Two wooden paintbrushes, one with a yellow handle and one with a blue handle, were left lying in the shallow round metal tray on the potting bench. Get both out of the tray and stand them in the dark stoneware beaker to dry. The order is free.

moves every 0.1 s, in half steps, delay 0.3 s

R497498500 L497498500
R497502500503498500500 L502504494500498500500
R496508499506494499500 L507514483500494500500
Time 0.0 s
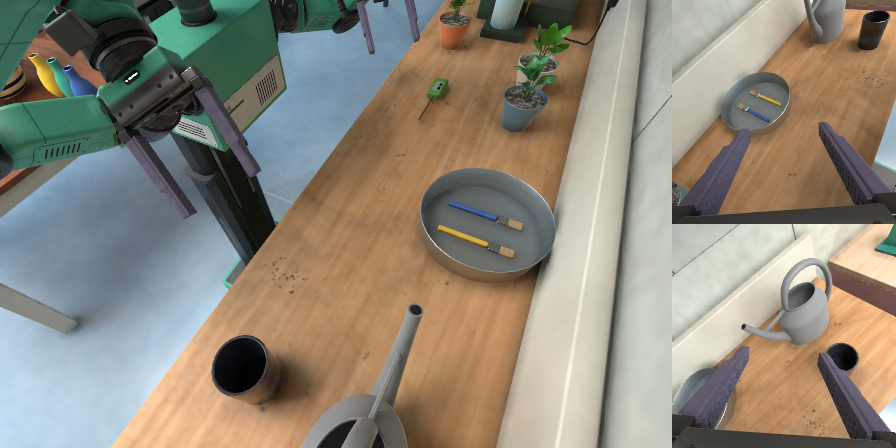C555 R461570310546566441411537473080e373565332 L523593421518564425402514489080e498611508

R495514496510490497500 L514524471500488503500
R495520494514486495500e515568466 L522532457500482503500
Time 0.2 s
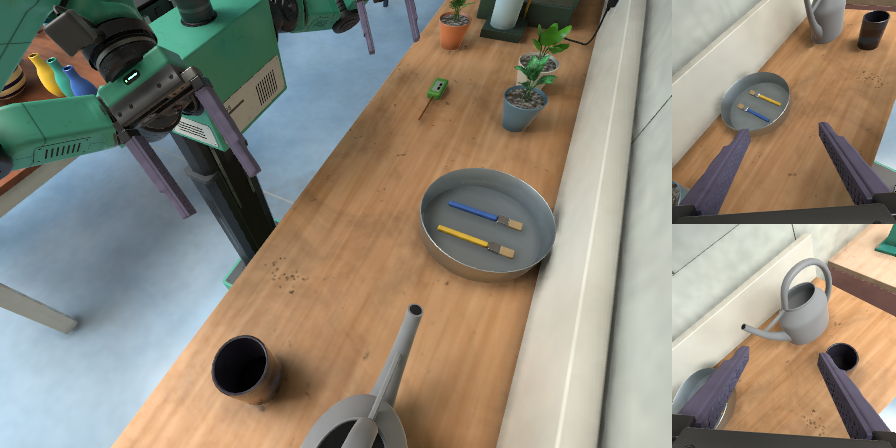C555 R461570310546567441411537473080e373565333 L524593421518564425402514488080e498611508

R498524493515482496500e508558479 L528538448500480503500
R498524496516480499500e485532504 L529540447499478504500e516466499
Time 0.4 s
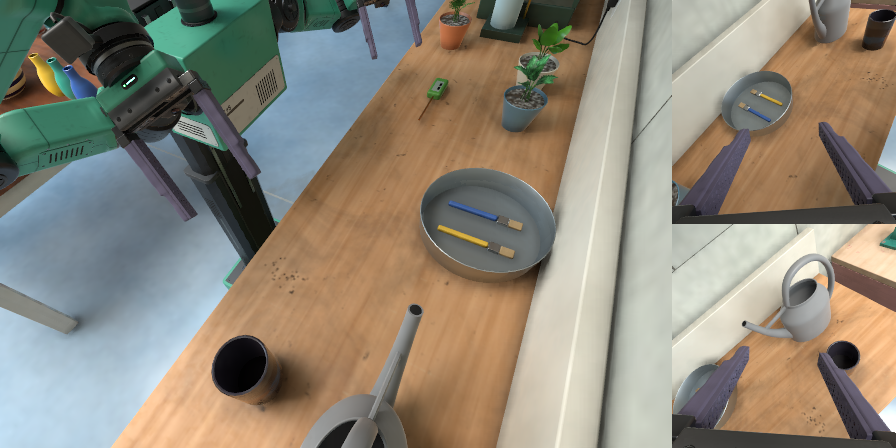C555 R461571310548568444412538471080e373568331 L525596418520564426402513485080e498611508

R494526498517480497500e462510524 L528542448499478504460e529486481
R492528497519478494500 L533546445498476503500e539514457
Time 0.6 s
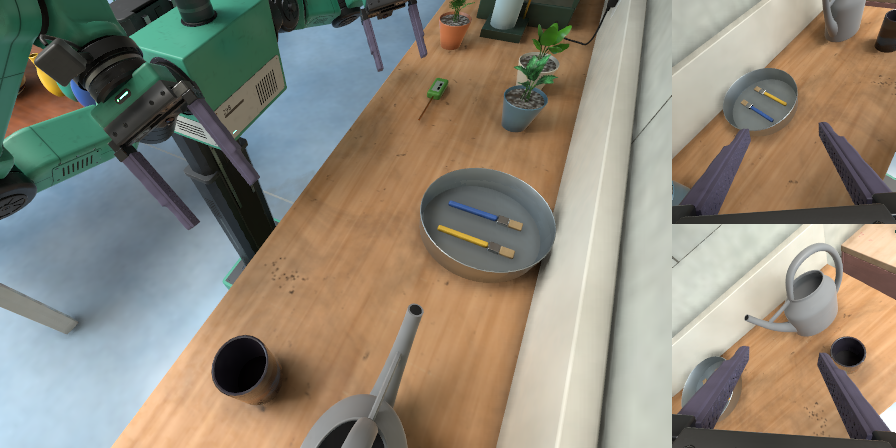C555 R461574309553570451415542468080e374575327 L528600413524565428403512478080e498608508

R492530494522476494500 L537552436499472504500e548538431
R493532492524476495500 L538556428499472504500
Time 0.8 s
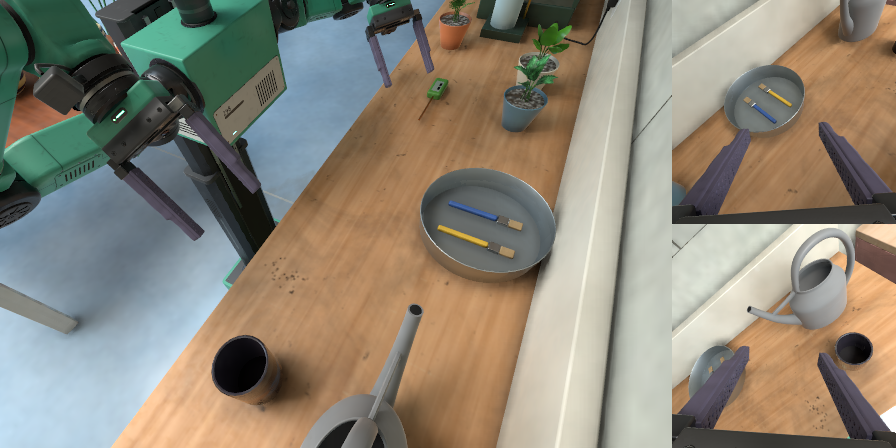C555 R461577308557572460418544464080e373579327 L531605407529566431405510470080e500604509

R494532491524476495460 L539556427499472504500
R493530492524476495500 L539556430499470504500
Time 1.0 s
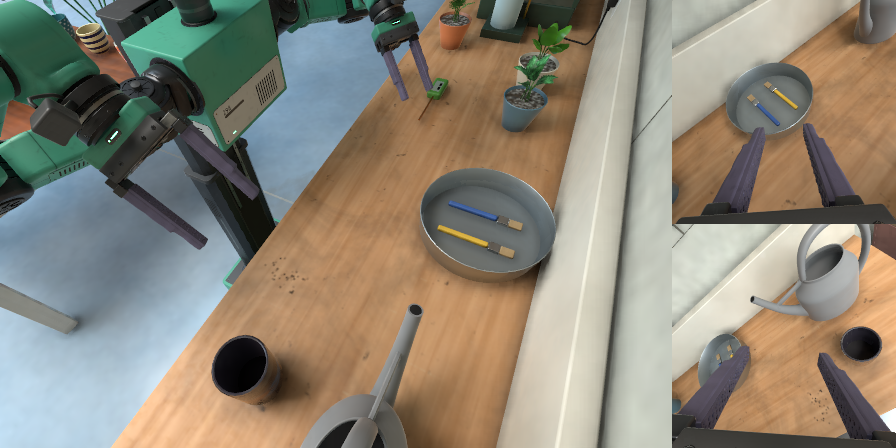C555 R460580308562573471423549460080e368580331 L535610400534566433408508461040e504605504

R494528495522474494500 L537556433499470504500
R492528497521474495500 L536554434499472504500
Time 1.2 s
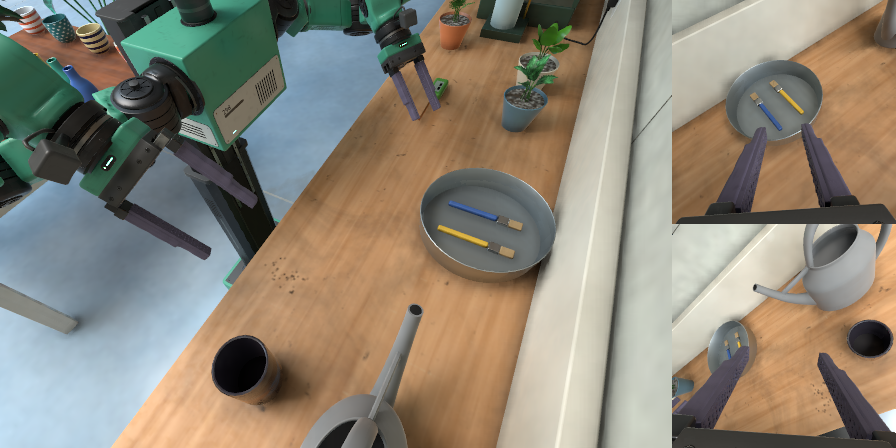C555 R460584307565574483427554458080e365580334 L539617392539567437412506452040e509610495

R491528496521476495500 L537554433500472503500
R491528496522476494500 L537558433500472503500
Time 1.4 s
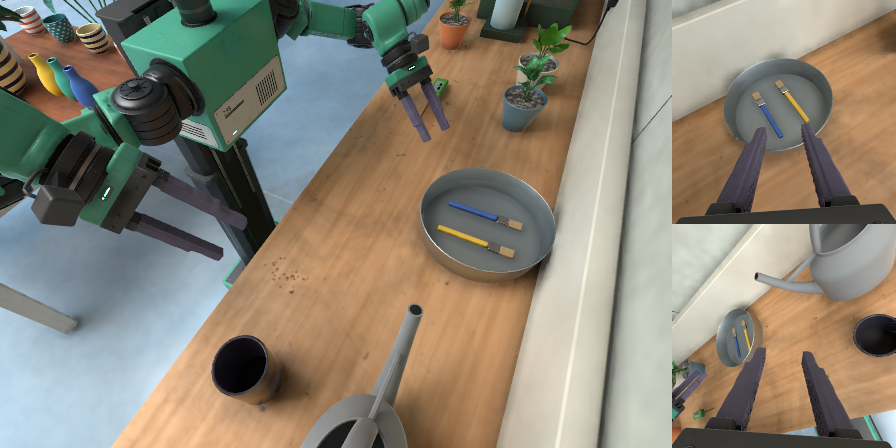C555 R459587306568573497433560456040e364582335 L544624384544568442418504443040e512614485

R491528496522474494500 L536560434499472504500
R492528497521474495500 L534562436499474504500
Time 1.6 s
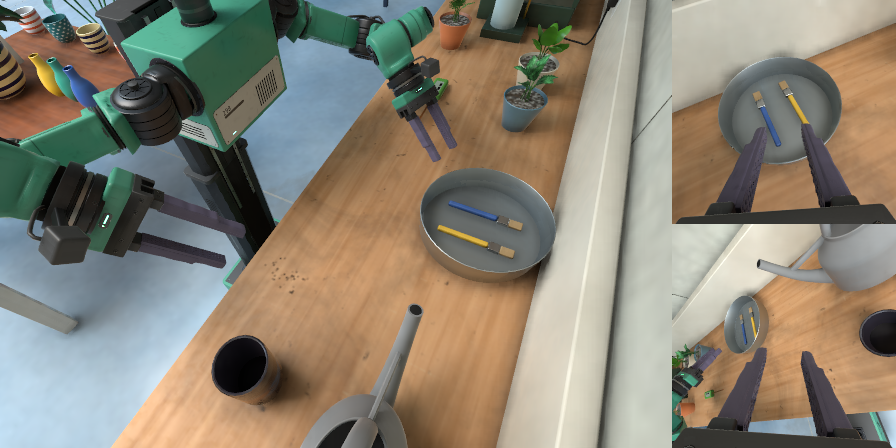C555 R459591305569572509439565455040e364583334 L548630376549570447425503434040e514617476

R492528497521476495500 L531564441499476504500e502486427
R492524497520478497500 L527558450500480503500e506470440
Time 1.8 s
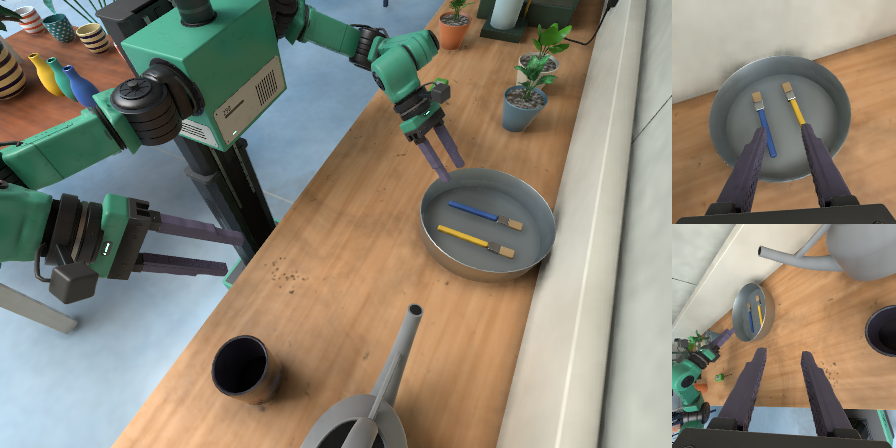C555 R458594304570568522445570455040e365583333 L552637368553571453432502427040e514619467

R493518500517482497500 L523550462499484502500e503472448
R494512501512486497500 L514538473499490502500e500478460
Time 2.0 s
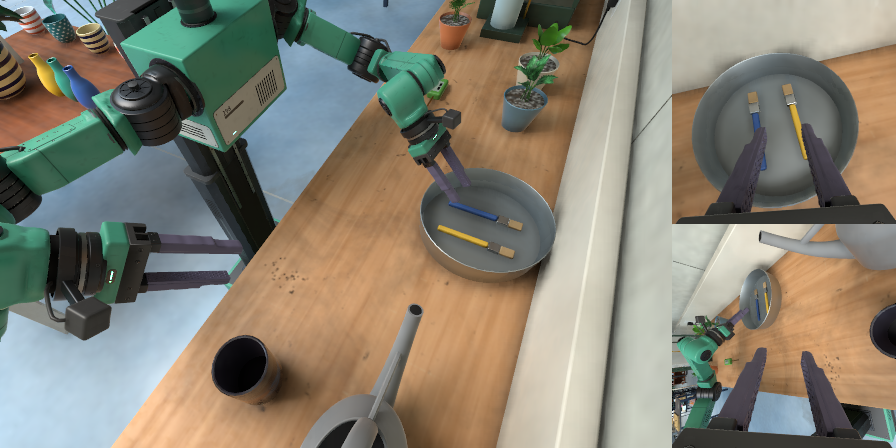C555 R457597303568565535451575456040e367584331 L556644361555572459439501421040e513620457

R496508502507490498500 L509524484499494502500e500482470
R496504505503496500500 L505512494e499490484
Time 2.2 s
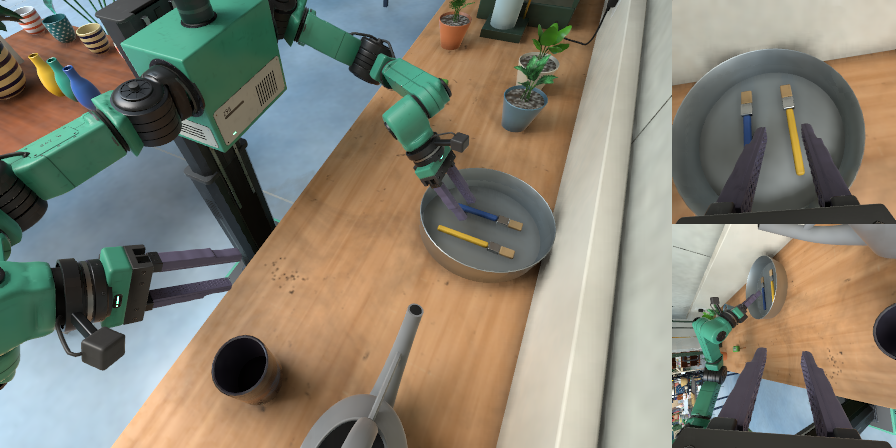C555 R456600302566561545456579458040e370585329 L559651355558573463445501416040e514616451

L500502500498498499500e500496493
hold
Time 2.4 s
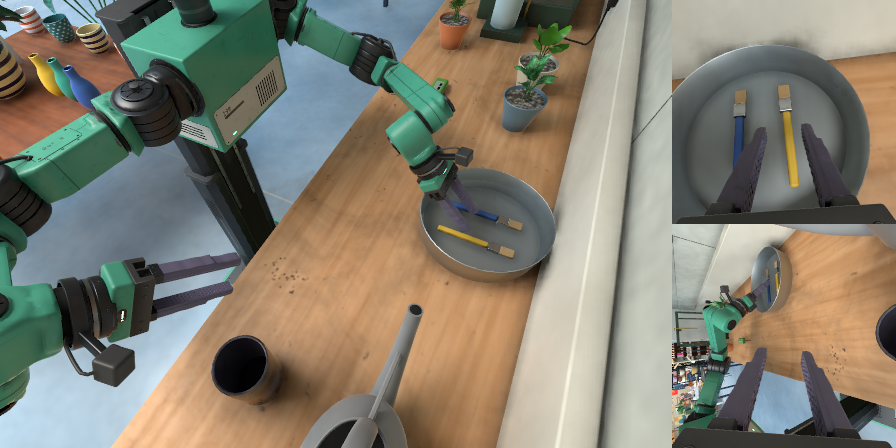C555 R456601302564558550459582459040e372585327 L560655352558574465448501414040e514614446

hold
hold
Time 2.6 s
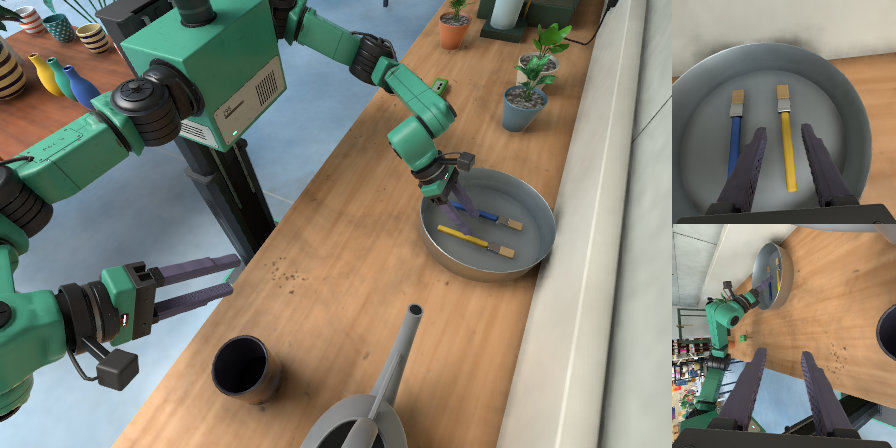C555 R455602302564557552459582460040e373585327 L561656352558573466449500414040e514613444

hold
hold
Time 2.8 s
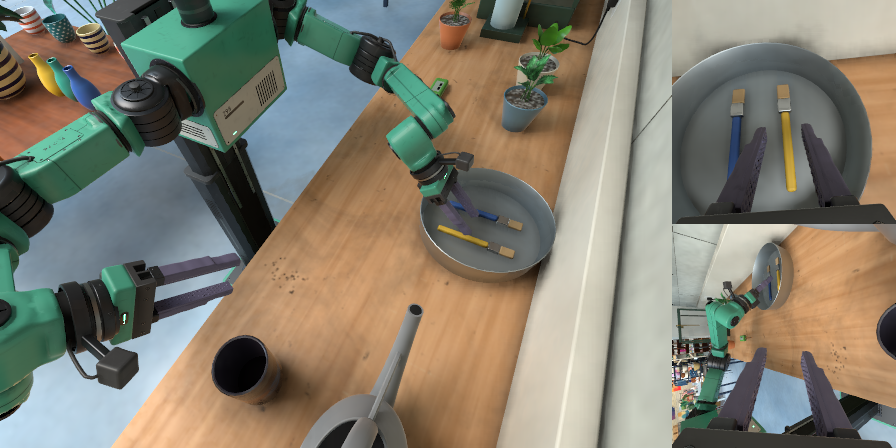C555 R455602302564557551459582460040e373586327 L561656352559573466450500414040e514613444

R499496504 L499496504
R498496506
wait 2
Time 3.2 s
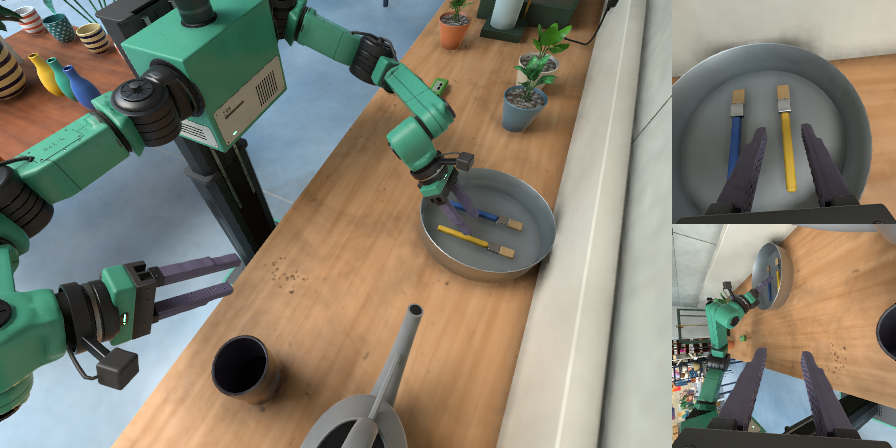C555 R455602302564557551459582460040e373586327 L561656352559573466449500414040e514612444

hold
L503514500502500501500
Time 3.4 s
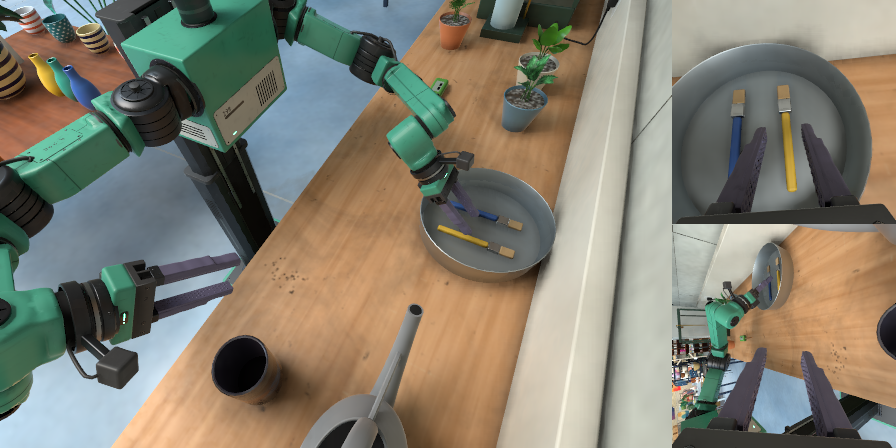C555 R455602302564557551459582460040e373586327 L561655352559573466449500414040e514612445

L506530495500500503500e499490482
L510542493502498504500e498482476
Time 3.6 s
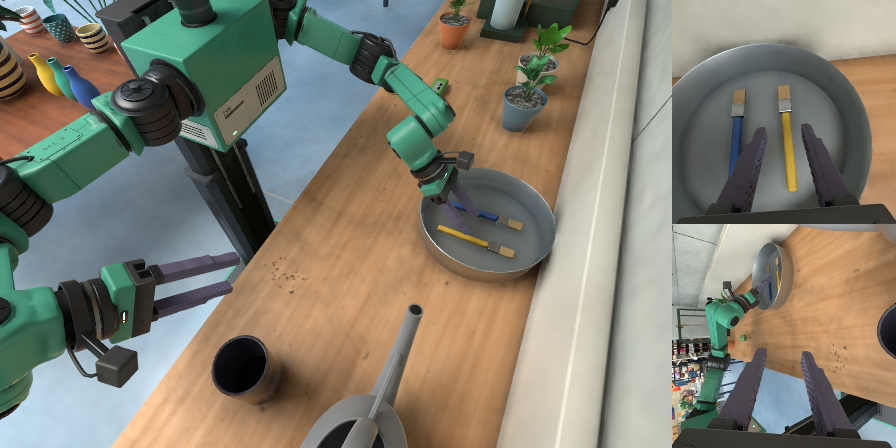C555 R455602302564557551459582460040e373586327 L561655352559573466449500414040e514612445

L514546491502498504500e491490471
L515538493
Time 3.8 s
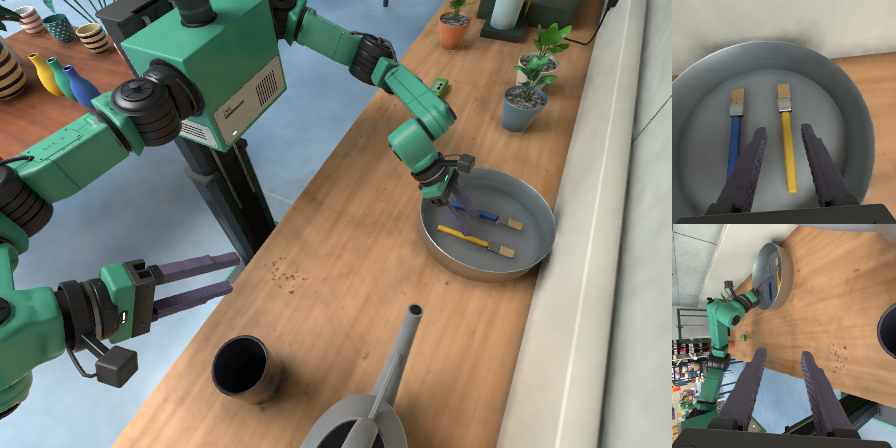C555 R455602302564557551459582460040e373586327 L561658351558574466449501414040e514613444

L510526497
L503512500
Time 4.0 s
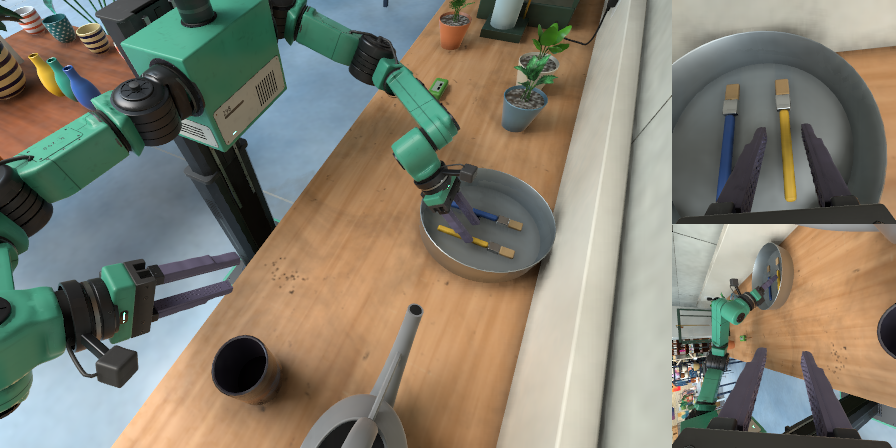C555 R455602302564557551459582460040e373586327 L563663350558575468450501413040e513611441

hold
L499498504
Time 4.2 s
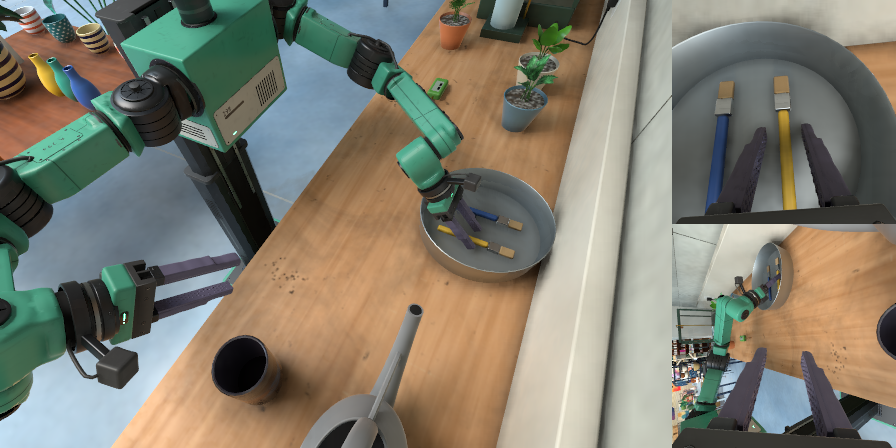C555 R455602302564557551459582460040e373586327 L565667349557575468451501413040e512611439

L499498504500500500460
hold
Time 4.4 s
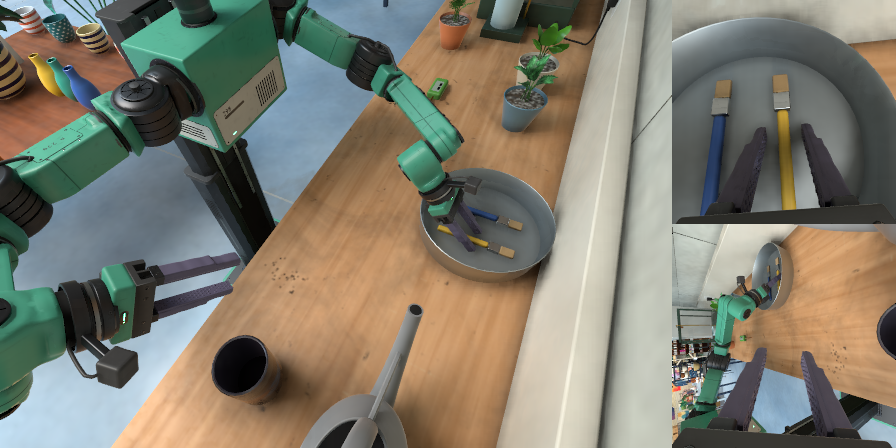C555 R455602302564557551459582460040e373586327 L565668349557575468450501413040e512611438

hold
hold
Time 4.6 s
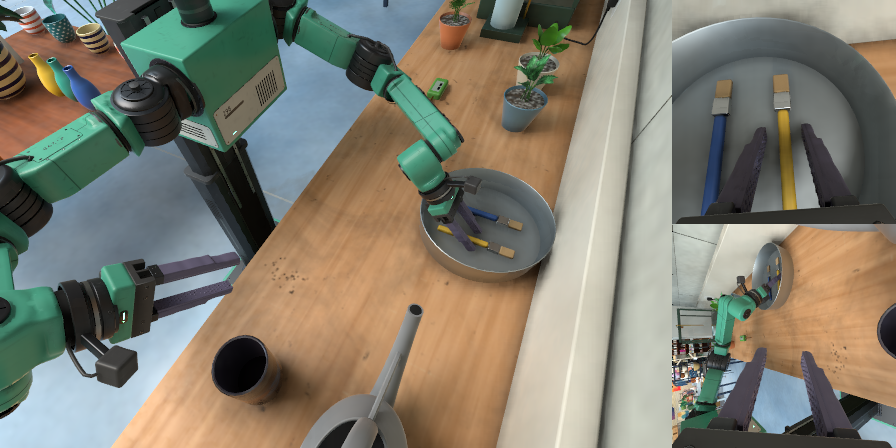C555 R455602302564557551459582460040e373586327 L565668349557575468450501413040e512611438

hold
hold
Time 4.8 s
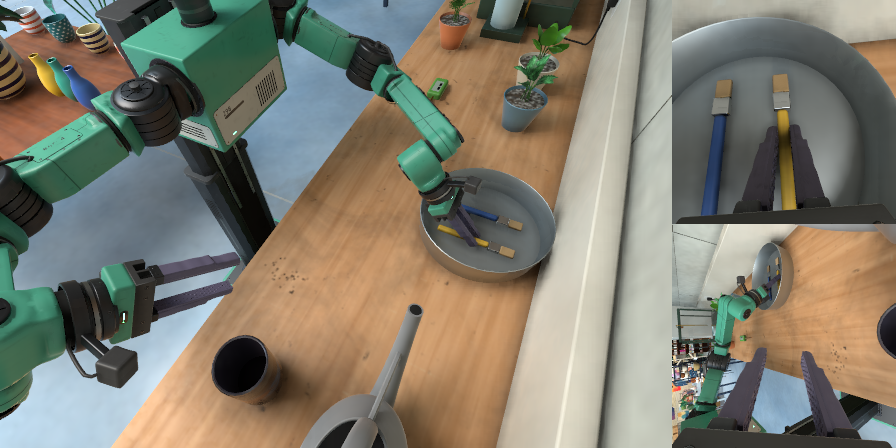C555 R455602302564557551459582460040e373586327 L565668349557575468450501413013e512611438

hold
R502502507 L498482503497502500500
R507506510 L494462505496504502500
R512510514 L490438507496506502500
R516512519 L484420505494508501500
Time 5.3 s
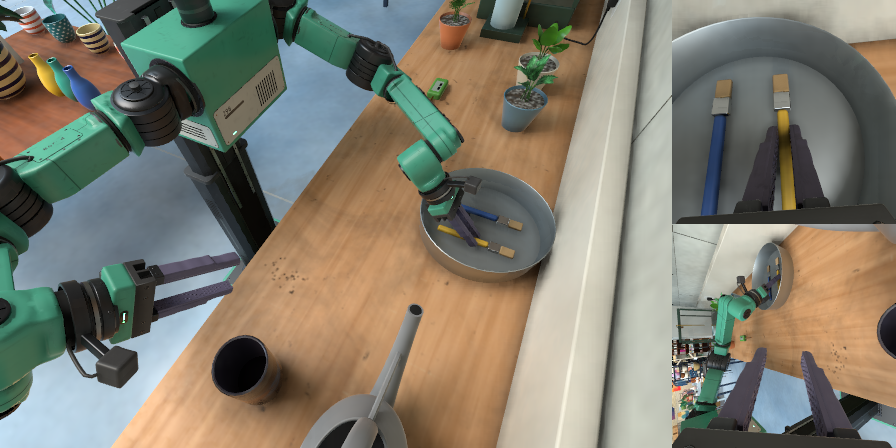C555 R455602302564557551459582460040e373586327 L565668349557575468450501413013e512611438

R519516521 L470410500492512504500
R521518523 L452410495488516506500
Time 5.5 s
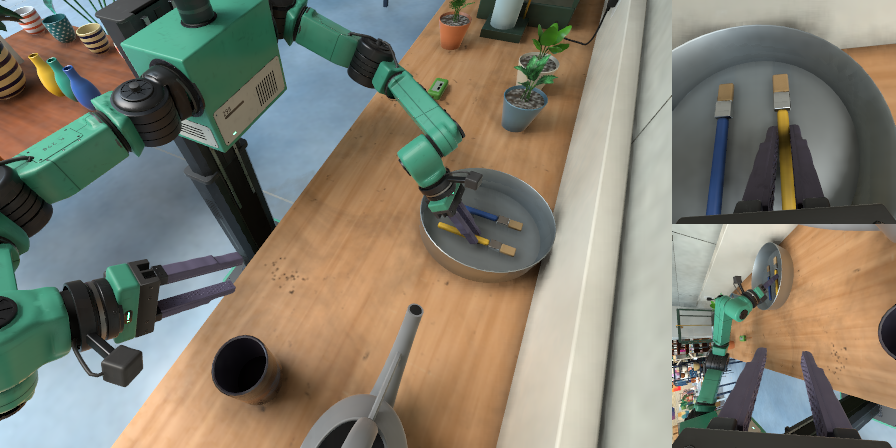C555 R457603303564557551459582460040e372586327 L564663349556575465448499414013e514609442

R522520524 L426428486484522505500
R523520522 L405450478484526505500
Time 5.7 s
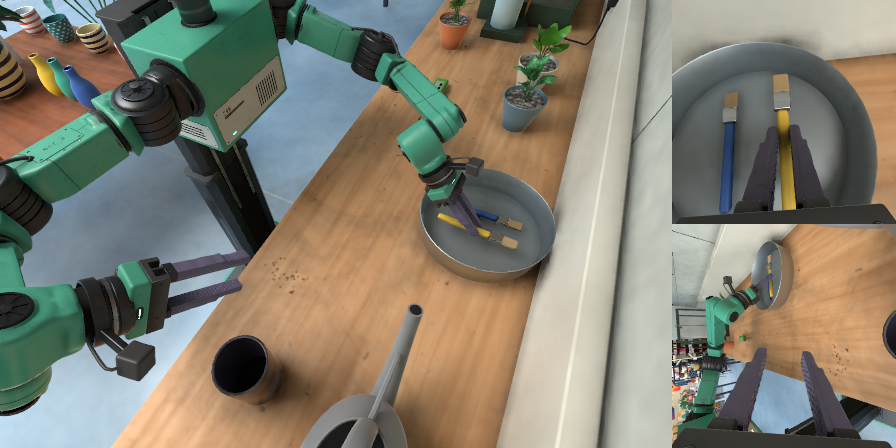C555 R458604305564557551459582460040e372586327 L563656349555575463447497416013e515608443

R519516519 L396464473482526507500
R514512515 L391472473480528507500
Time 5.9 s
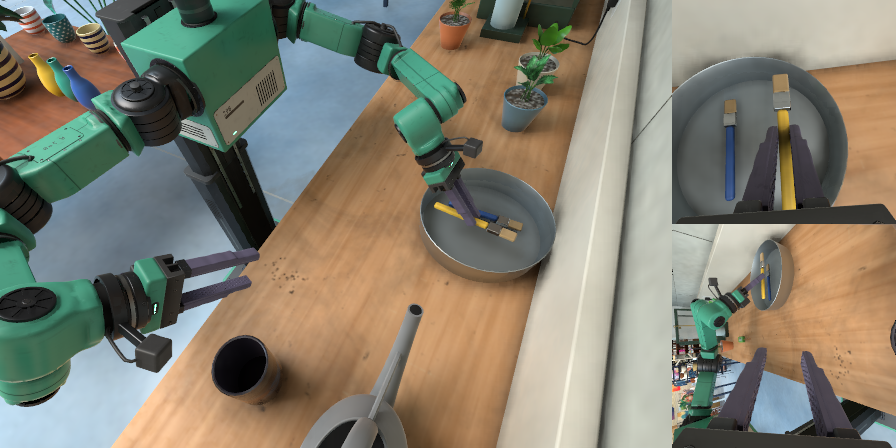C555 R461607307564557552459582460040e372586327 L558646349551574456442492419013e517606447

R511508513 L390474471480528507500
R507506510 L388474473480528507500
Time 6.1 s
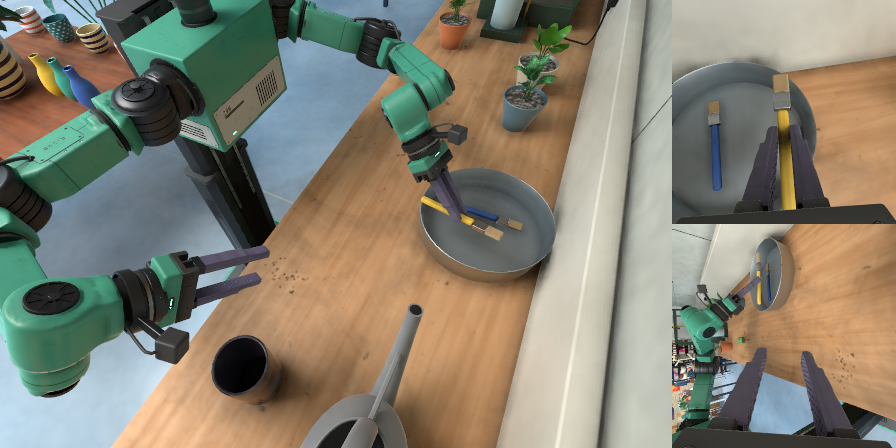C555 R464610310564557552459582460040e372586327 L545639346543571445433485428013e518607451

R502502507 L388474473481528509500
L388474473482528507500
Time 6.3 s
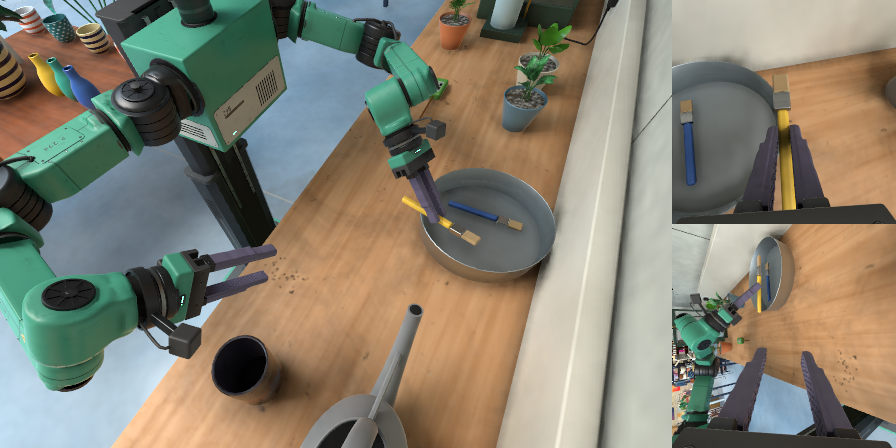C555 R466611311564557552459582460040e372586327 L533637343535568435426478436013e517609453

L388474473481528506500
L389474476480528507500
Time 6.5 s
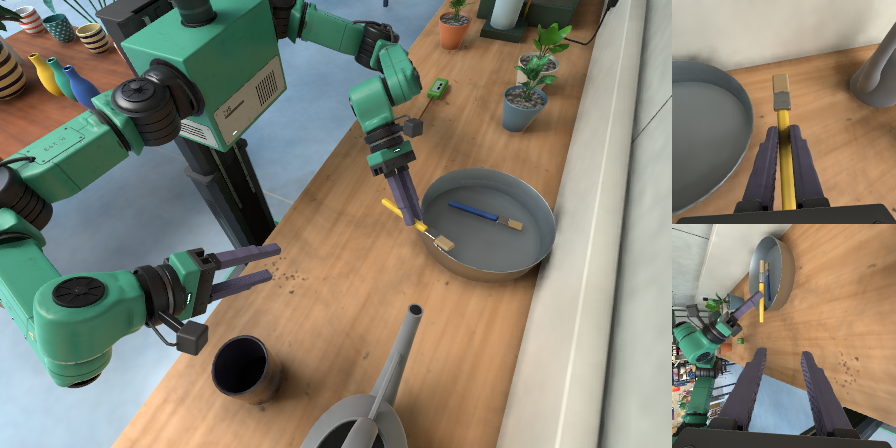C555 R466612311564557551459582460040e372586327 L523635340529565429422473444013e517610453

R499498504 L391474477480528507500
L392472478481526506500
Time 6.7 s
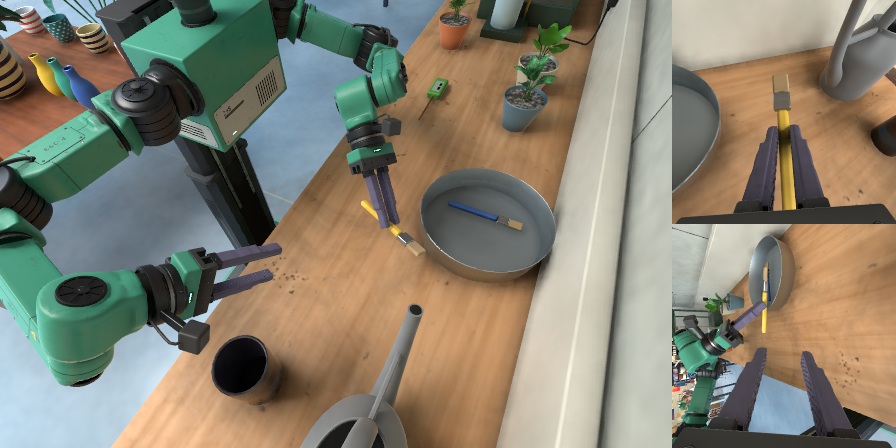C555 R466612311564557551459582460040e372586327 L511632337519561423417467454013e516612452

L403474481484524505500
L417478484485522507500
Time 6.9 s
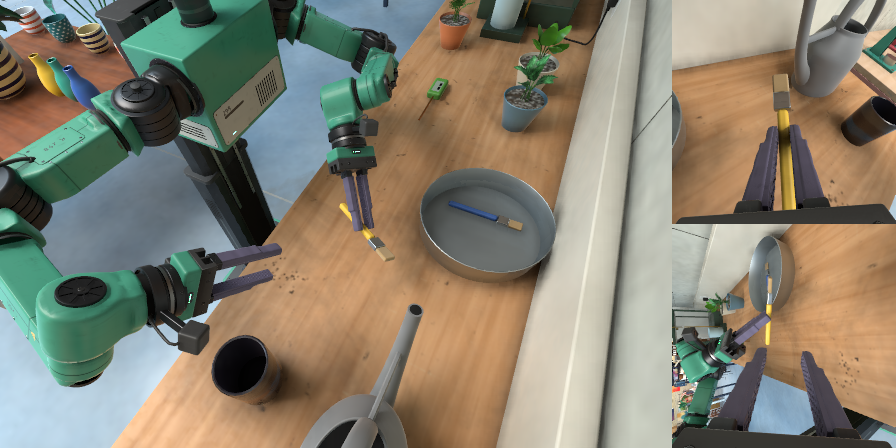C555 R466612311564557551459582460040e372586327 L499629334509555417414462466013e515614451

L438484490489516505500
R500498503 L459488495492510501500e495502489
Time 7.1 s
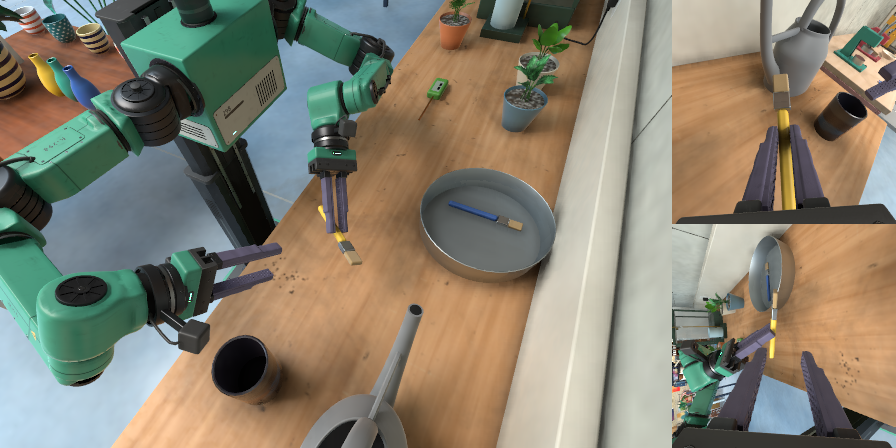C555 R466612312564557551459582460040e372586327 L487626332499549413412458477013e513616449

L480494500e499498494
L493498502
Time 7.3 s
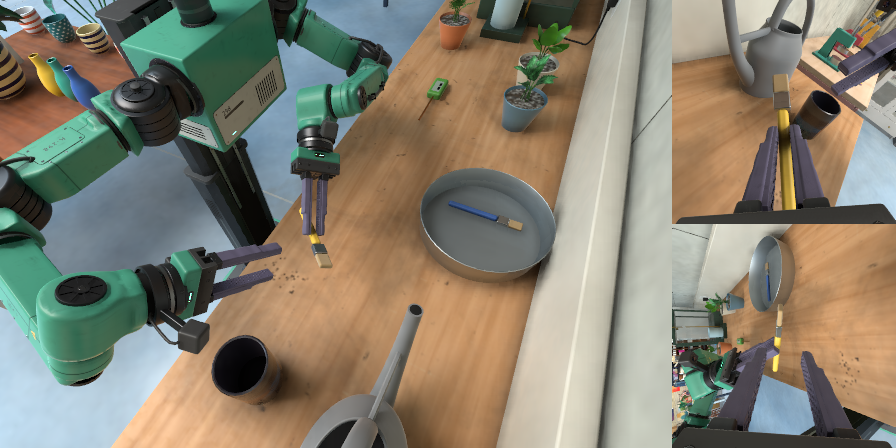C555 R466612311564557551459582460040e372586327 L477624330491544411412455487013e512618447

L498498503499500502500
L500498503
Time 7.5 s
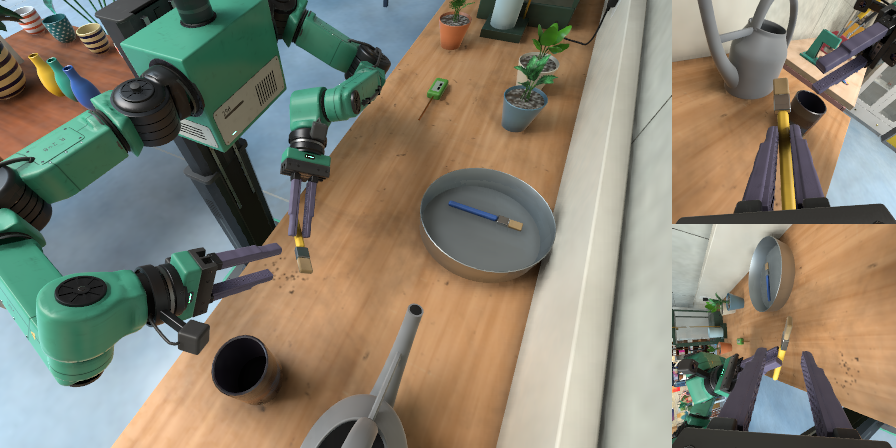C555 R466612311564557551459582460040e372586327 L473623329487541410412454492013e511618445

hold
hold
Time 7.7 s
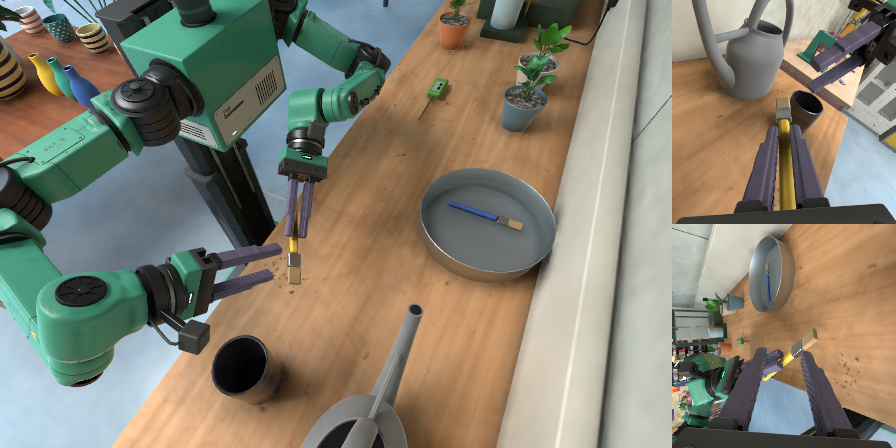C555 R466612311564557551459582460040e372586327 L472623329486541410412454492013e511618445

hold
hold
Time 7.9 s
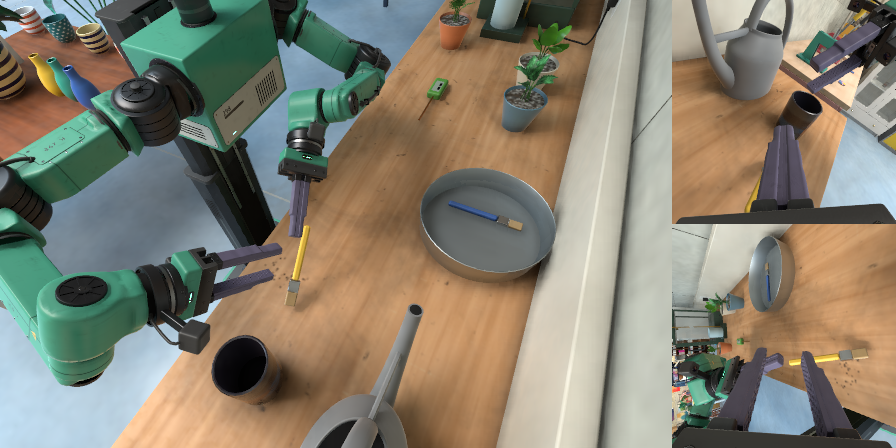C555 R466612311564557551459582460040e372586327 L472623329486540410412453493000e511618445

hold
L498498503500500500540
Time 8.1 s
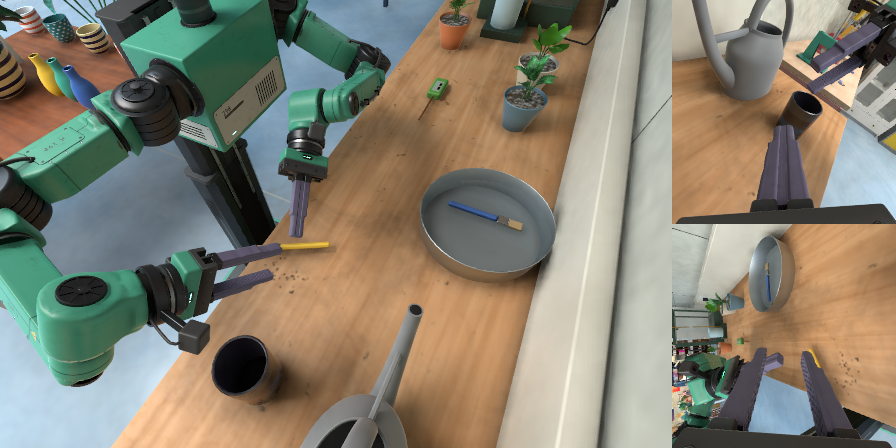C555 R466612311564557551459582460040e372586327 L472623329486540410412453493000e511618445

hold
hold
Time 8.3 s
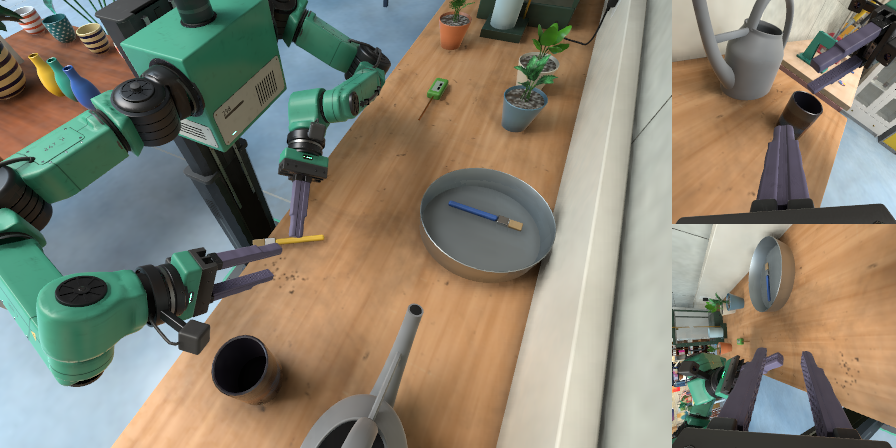C555 R466612311564557551459582460040e372586327 L472623329486540410412453492000e511618445

hold
hold
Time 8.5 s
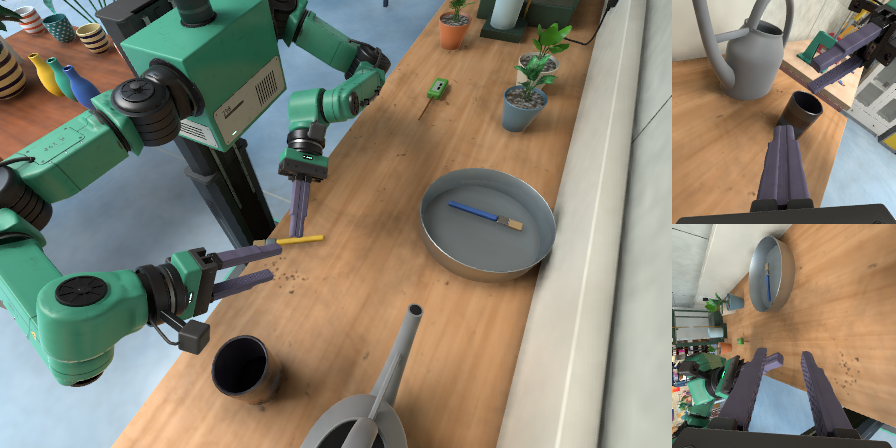C555 R466612311564557551459582460040e372586327 L472623329486541410412453492000e511618445

hold
L499500504500506497500
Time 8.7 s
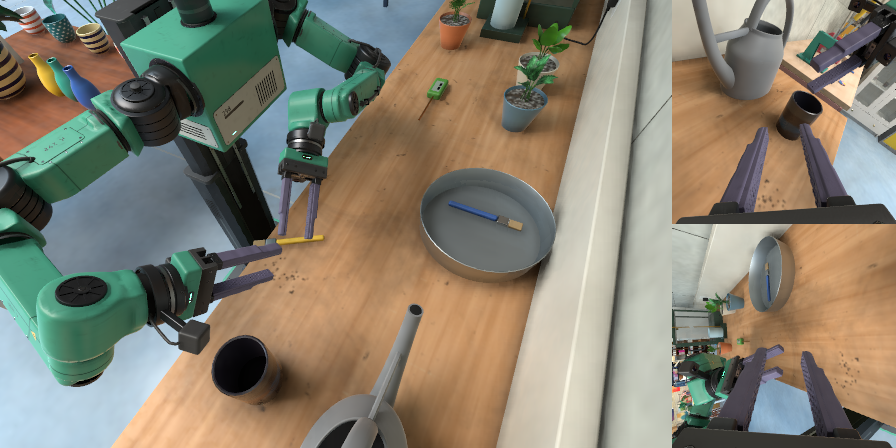C555 R466612311564557551459582460040e372586327 L472623329486541410412453492040e511618445

L498504506499512494500
L496506509500516493500
L493510510500522490500
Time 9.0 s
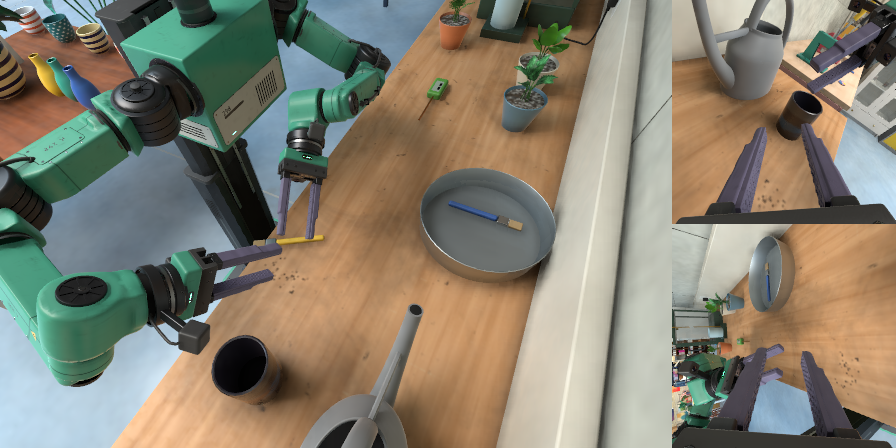C555 R466612311564557551459582460040e372586327 L472623329486541410412453492040e511618445

L492512511499528487500
L493512512499532487500
